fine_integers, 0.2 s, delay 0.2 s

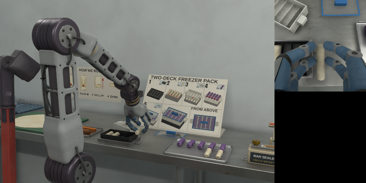R 744 -73 77, 58 -2 -81, 0 -100 3, 14, tips 18 -16 146, 18 14 146, -18 16 147, -18 -16 147. Base. Camera -554 -595 432, 91 38 -14, 39 -92 3
74388,-7256,7703,29651,185,9469,1368,1842,-1560,14564,1842,1409,14592,-1842,1643,14659,-1842,-1608,14657,0,0,0

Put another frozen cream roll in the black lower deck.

75103,1595,6919,29887,92,9483,1403,1842,-1562,14559,1842,1462,14586,-1842,1440,14590,-1842,-1399,14585,2,25,1
